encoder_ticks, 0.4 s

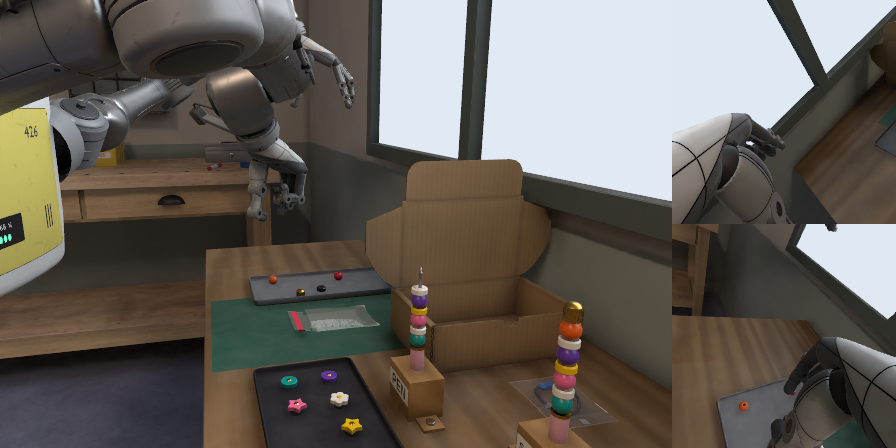R joints 102 38 -81 106 -93 49 -137, 466 132 144, -10 6 -99, 58 82 -1, 19, tips 16 26 122, 17 75 124, 6 47 80, -11 43 71. L joints 61 100 -26 115 94 -83 38, 548 461 338, 0 0 -100, -100 0 0, 104, tips 9 10 133, 25 -112 135, 6 -113 135, -11 -113 131. Torso joints 578. Camera 559 -677 323, 2 97 -23, 100 -2 0
3213,2478,1129,3253,989,2607,493,19,16,26,122,17,75,124,6,47,80,-11,43,71,2741,3181,1747,3353,3119,1100,2477,104,9,10,133,25,-112,135,6,-113,135,-11,-113,131,578

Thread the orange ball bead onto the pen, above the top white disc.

3155,2366,1085,3186,906,2545,474,19,15,26,122,17,75,123,6,47,80,-11,43,72,2742,3180,1747,3354,3120,1098,2478,104,9,10,133,25,-112,135,6,-113,135,-11,-113,131,578
